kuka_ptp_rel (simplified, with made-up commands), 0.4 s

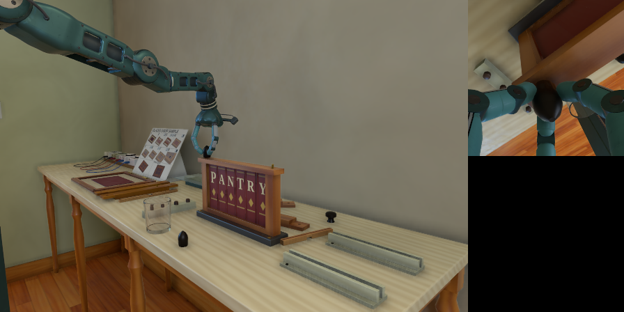R joints -60 68 26 5 -67 169, 379 530 237, -8 -21 -97, -33 -92 23, 22, tips 0 -19 152, 18 10 152, -16 9 151. Torso joints 826. Base. Camera 600 -591 364, -11 99 -13, 99 11 -2

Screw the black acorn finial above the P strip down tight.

PTP_REL {A1 0.02, A2 0.21, A3 -0.49, A4 0.03, A5 0.26, A6 -0.05}
GRIP(24.2)
SET_thumb({thumb_x 0.0, thumb_y -13.0, thumb_z 5.7})
SET_index({index_x 16.1, index_y 9.5, index_z 8.6})
SET_middle({middle_x -14.7, middle_y 8.8, middle_z 8.0})
